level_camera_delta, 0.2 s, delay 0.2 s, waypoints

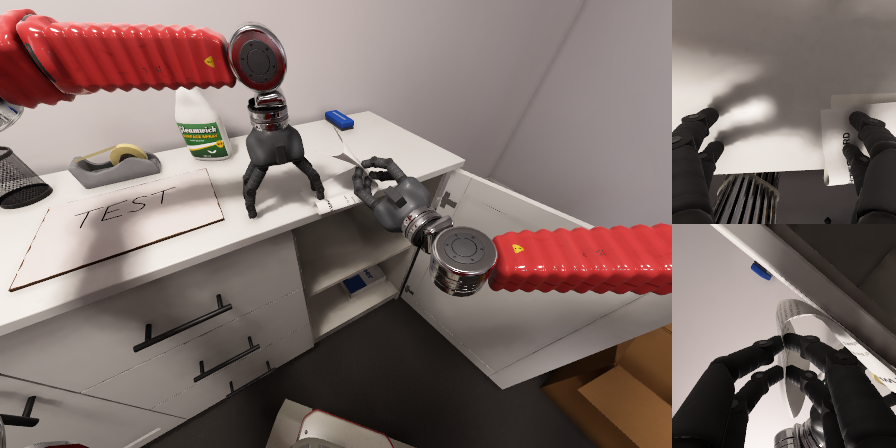R 65 241 391, -41 0 91, -72 62 -33, 0, tips 16 -5 147, 18 6 148, -18 6 148, -18 -7 148. L -105 285 371, 0 100 0, 91 0 41, 125, tips 18 70 147, 18 -71 147, -18 -70 146, -18 70 146. Head 16 44. Camera 1120, 0 70 72, 100 0 0

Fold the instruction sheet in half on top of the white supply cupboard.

R494504492502495497501t502533478i500456465m500456465r500544465 L500499500500501500499t500500500i500500500m500500500r500500500
